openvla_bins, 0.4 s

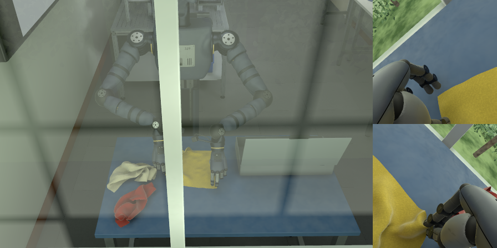R -98 220 1745, 1 80 60, 11 60 -79, 0, tips 14 41 124, 23 48 125, 6 45 123, -10 43 56, -22 42 51. L 127 250 1713, 1 78 62, 0 -62 78, 46, tips 15 -16 124, 24 -77 125, 6 -77 125, -10 -40 66, -22 -39 59. Base. Camera 1272, -2 -80 -60

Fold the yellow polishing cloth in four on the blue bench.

128 128 128 128 128 128 0 128 128 128 128 128 128 128 128 128 128 128 128 128 128 128 128 135 131 128 131 130 122 128 128 128 128 128 128 128 128 128 128 128 128 128 128 128 128 128 128
